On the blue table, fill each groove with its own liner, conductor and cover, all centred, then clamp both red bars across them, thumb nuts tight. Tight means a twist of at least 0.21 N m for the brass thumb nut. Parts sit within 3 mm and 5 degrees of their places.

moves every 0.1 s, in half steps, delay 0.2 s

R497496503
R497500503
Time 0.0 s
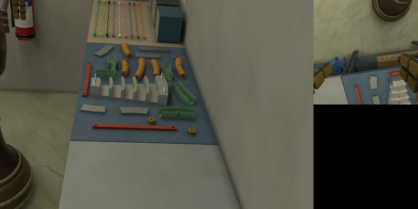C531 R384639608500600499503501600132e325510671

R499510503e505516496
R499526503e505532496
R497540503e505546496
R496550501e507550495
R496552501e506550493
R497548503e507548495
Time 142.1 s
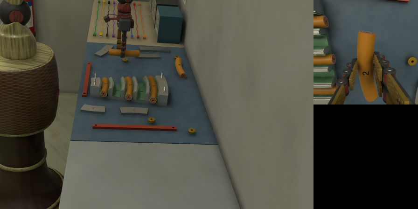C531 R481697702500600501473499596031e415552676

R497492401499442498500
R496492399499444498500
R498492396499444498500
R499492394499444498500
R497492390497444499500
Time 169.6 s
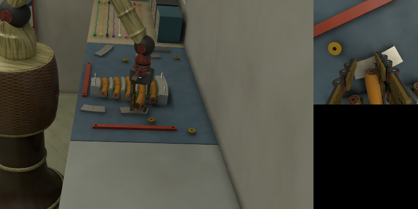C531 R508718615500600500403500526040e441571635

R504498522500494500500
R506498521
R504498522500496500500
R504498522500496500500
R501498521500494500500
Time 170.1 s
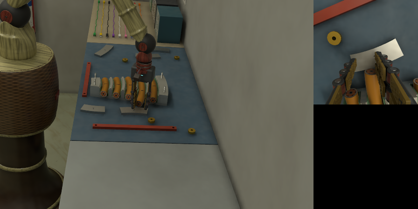C531 R509718620500600499402501522040e442571638

R501498521502494499500
R501496521
R502496523500496500500
R502496523500496500500
R501498521500496500500
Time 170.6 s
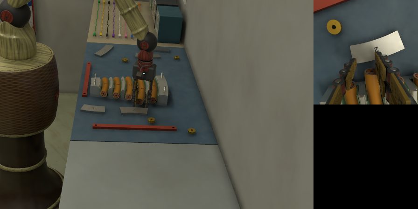C531 R510718625500600500402500518040e442571640

R503498520500496500500
R501498521500494500500
R501498519
R500498513502498499500
R499496503
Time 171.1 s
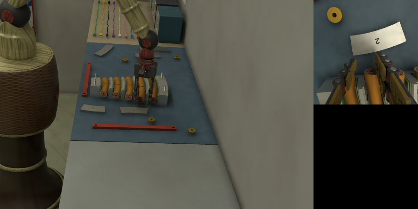C531 R511718630500600499401500513040e443571643

R497492493
R495468491
R492442495
R485432499499502498500
R477442500
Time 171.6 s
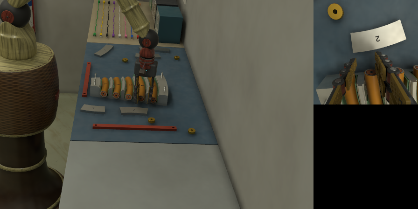C531 R511717630500600500401500512040e442570643

R481466501
hold
hold
hold
hold
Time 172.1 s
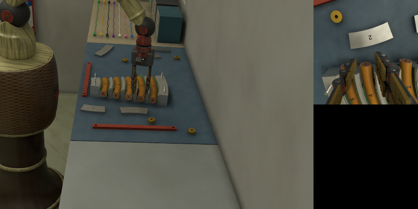C531 R508706630501600500401501513040e435562644

R495474510500498500500
R492454524500496500500
R491456557500490500500
R485476587500484500500
R486492606501478502500
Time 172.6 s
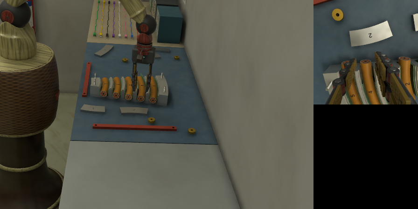C531 R508702632501600500401501512040e432560646

R487494607501476502500
R486496606501474502500
R483496604500474500500
R483496604502474499500
R483496604502474499500
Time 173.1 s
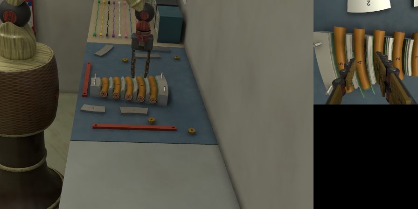C531 R505699657500600499400500494040e429557657

R486498606503474501500
R485502604503476501500
R487508597503480501500
R486514584502482499500
R491526555502488499500
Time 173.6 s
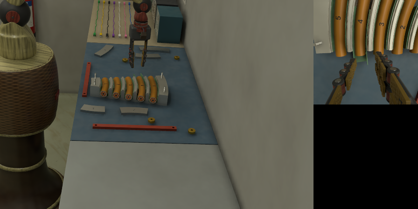C531 R501700687500600499405499470040e428558672

R495534526502494499500
R498526505
hold
hold
hold
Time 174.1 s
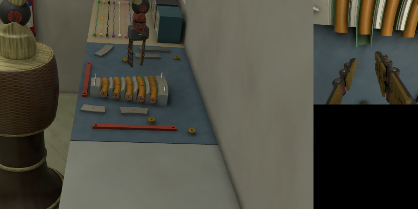C531 R500706697500600499407500463040e430561676

hold
R499518498
R501538497502502499500
R499552496
R499548498
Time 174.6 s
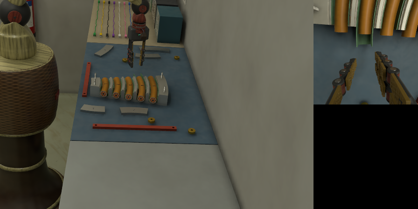C531 R500707697500600499407500463040e431561676

R497542497
R495530498
R497514499
hold
R499496498
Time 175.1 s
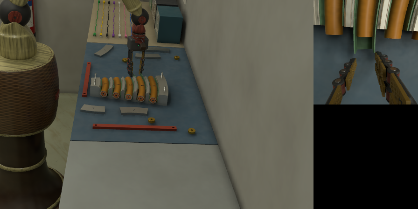C531 R500719697500600500407500464040e437568678

R499496498500500500487
hold
hold
R497498499
hold
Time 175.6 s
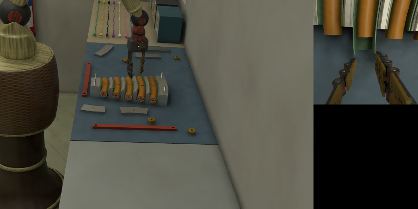C531 R500720697500600500407500464036e438569678

hold
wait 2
R500496494
R506496476500504500500
R516496456500510500500
R520496444500514500500
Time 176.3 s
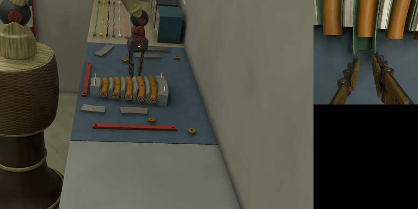C531 R500720697500600500407500464027e438569678

R520496444502514499500
R513496459
R504496477500504500513
hold
hold
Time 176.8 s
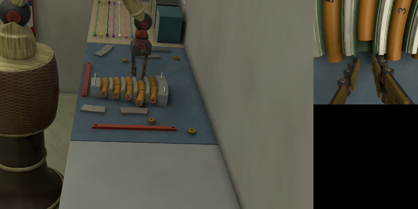C531 R504720686500600501404500473027e440569672

hold
hold
R496498495
hold
R496498500
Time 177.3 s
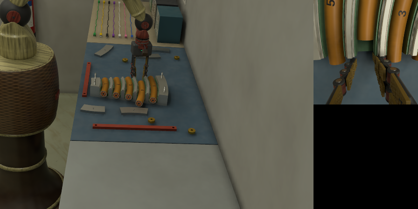C531 R505720686500600501404500474039e440569672

R493494505
R494478507
R496458506
R496442508499496498500
R492440512500494500500
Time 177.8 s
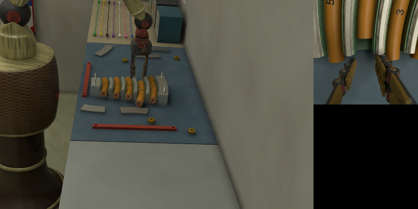C531 R504718686500600500404500474040e439568672

R491448516500492500500
R492462518
R493478511500496500500
hold
hold
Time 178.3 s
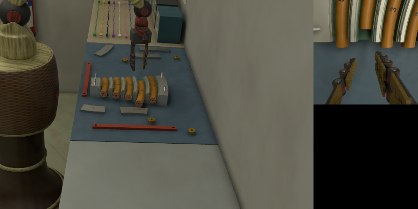C531 R503706690501600500405501469040e432562672

R497498499
hold
R497486493500502500500
R499464481500504500500
R500456455500508500500
R502466420500514500500
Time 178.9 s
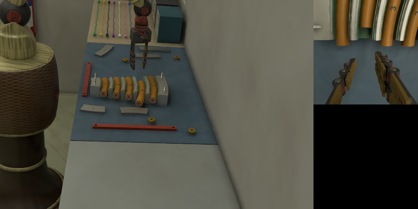C531 R503705690500600500405500469040e431561672

R501484395501520502500
R504492385500524500500
R505496387500526500500
R503496388498528501500
R503496388498528501500
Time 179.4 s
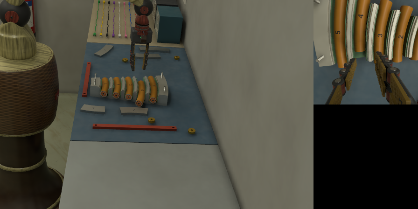C531 R503699671500600501402500482040e428557663

R503496388497528499500
R502498386497528499500
R502498386497526499500
R504502390498524501500
R505508398498522501500
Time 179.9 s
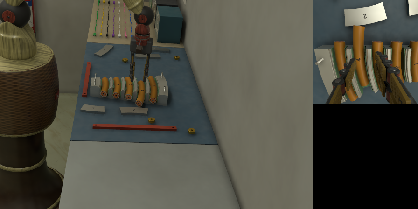C531 R505699642500600501400500506040e429558650

R500522421498516501500
R500532453497510499500
R497532480
R499516496
hold
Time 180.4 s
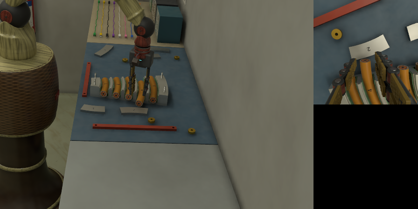C531 R505703620500600501403499523040e432562640

hold
hold
R511512500
R522530501500498500500
R520546501
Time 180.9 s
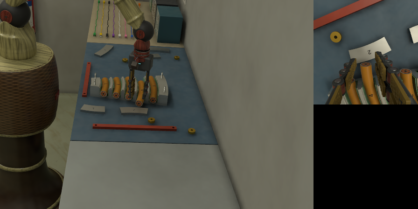C531 R505706620500600500403500523040e433563639

R509548501
R498540501
R494530502
R498514507499498498500
R501504515
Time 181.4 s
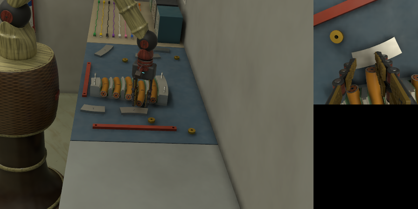C531 R509716620499600500402499522040e441570638

R503496518500496500500
R503496520500496500500
R503498520500496500500
R503496520502496499500
R503496520502496499500
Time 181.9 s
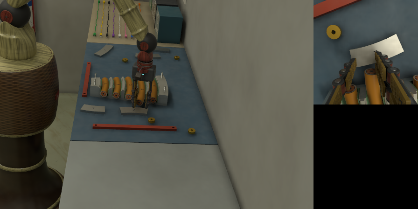C531 R510719622500600500402500520040e442571639

R503496518499496498500
R501496519499496498500
R501498521500496500500
R501498521500496500500
R503498518500496500500
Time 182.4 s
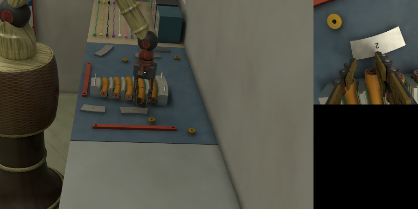C531 R511718627500600499401500516040e442571642

R500498517502496499500
R500498511
R498496501
R497492493500500500500
R495468493
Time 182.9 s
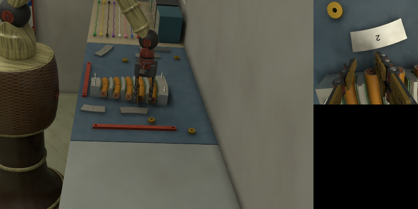C531 R512719631500600500401500512040e443571643

R492442496
R485432499500502500500
R477442500500504500500
R481466501
Re504490499
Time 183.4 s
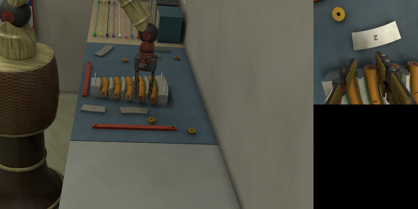C531 R510710630500600500401500512040e438566644

hold
hold
hold
R496472512500496500519
R499452530500490500500
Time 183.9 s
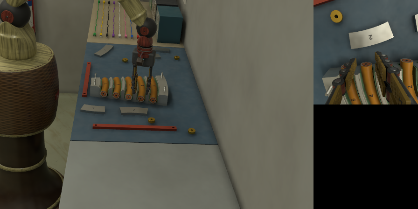C531 R508706630500600500401500514040e435563644

R505454566500482500500
R507476598500476500500
R511492615500470500500
R510496618500468500500
R510498618502466499500
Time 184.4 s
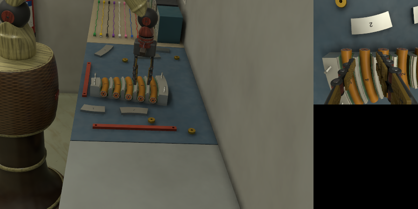C531 R509699642500600500400500503048e432559650

R509496616502464499500
R509496616502462499500
R509496616503460501500
R508498614503460501500
R508498614503460501500
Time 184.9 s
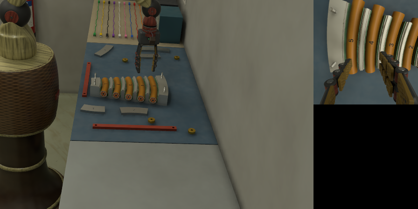C531 R512699672500600499404500473059e434560664

R511498615504458499500
R509498616504458499500
R508496614502458499500
R508498614502458499500
R510498614502458499500
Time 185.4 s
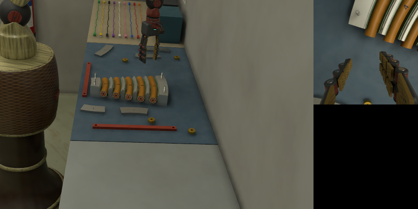C531 R515699702500600499420499440059e437564678

R510498614502458499500
R508496614503458501500
R508496614504458500500
R509496616504460499500
R508496614504462499500
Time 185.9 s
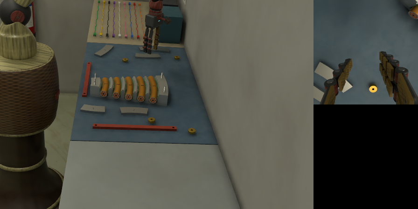C531 R518699732500600499447499415059e440571693

R508496614502462499500
R510496614502462499500
R511498615502464499500
R510500614504466499500
R507512611504468499500
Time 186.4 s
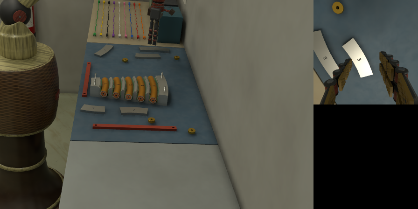C531 R521699762499600499479499402059e443583709

R507526604502470499500
R505552581502478499500
R503570554502486499500
R500570523504492499500
R498554507
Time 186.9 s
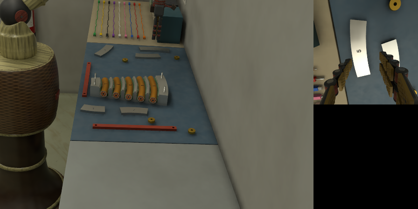C531 R523705790499600499506499400059e447604724

R499528496
hold
hold
hold
hold
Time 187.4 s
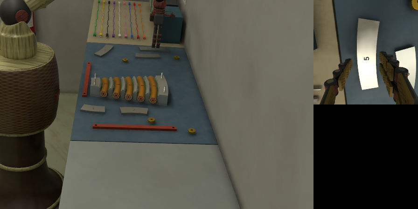C531 R524717793500600500510500400059e449613727

hold
hold
R496494495
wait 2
R499494496
hold
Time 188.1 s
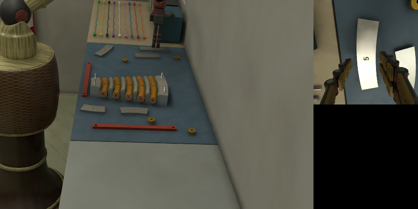C531 R524717793500600500510500400059e449612727

hold
R497514497500502500500
R496530495500504500500
R496538495
R497526497500500500475
